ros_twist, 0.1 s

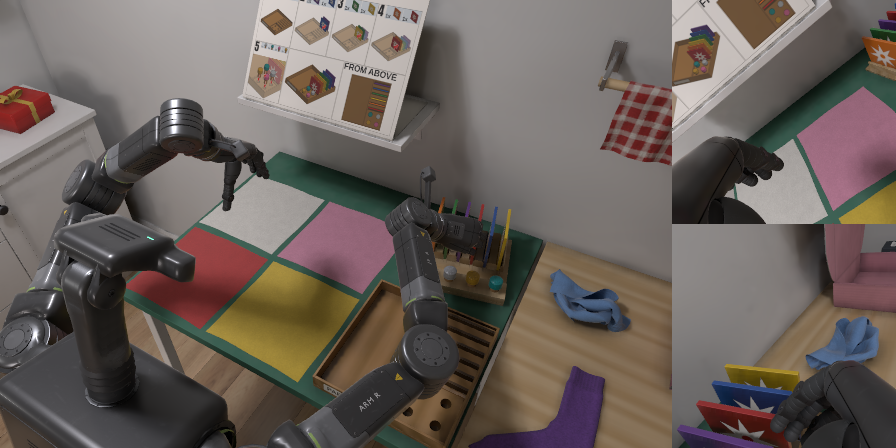R 810 -252 129, 69 15 -71, 21 -98 0, 19, tips 15 30 124, 21 64 125, 4 64 126, -12 65 122, -28 66 109. L 514 117 312, 0 0 -100, -100 0 0, 96, tips 15 12 123, 21 -106 124, 4 -106 125, -13 -107 122, -28 -104 102. Base. Camera -94 -475 956, 63 40 -67, 51 -86 -3

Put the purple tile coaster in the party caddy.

right_twist: {linear: {x: 0.009, y: 0.000, z: -0.013}, angular: {x: 0.00, y: 0.00, z: 0.00}}
right_gripper: {position: 0.022}
right_thumb: {thumb_x: 0.000, thumb_y: 0.000, thumb_z: 0.000}
right_index: {index_x: 0.000, index_y: 0.010, index_z: -0.001}
right_middle: {middle_x: 0.000, middle_y: 0.000, middle_z: 0.000}
right_ring: {ring_x: 0.000, ring_y: 0.018, ring_z: 0.000}
right_little: {little_x: 0.000, little_y: 0.009, little_z: 0.000}
left_twist: {linear: {x: 0.000, y: 0.000, z: 0.000}, angular: {x: 0.00, y: 0.00, z: 0.00}}
left_gripper: {position: 0.096}
left_thumb: {thumb_x: 0.000, thumb_y: 0.000, thumb_z: 0.000}
left_index: {index_x: 0.000, index_y: 0.000, index_z: 0.000}
left_middle: {middle_x: 0.000, middle_y: 0.000, middle_z: 0.000}
left_ring: {ring_x: 0.000, ring_y: 0.000, ring_z: 0.000}
left_little: {little_x: 0.000, little_y: 0.000, little_z: 0.000}
cmd_vel: {linear: {x: 0.000, y: 0.000}, angular: {z: 0.00}}
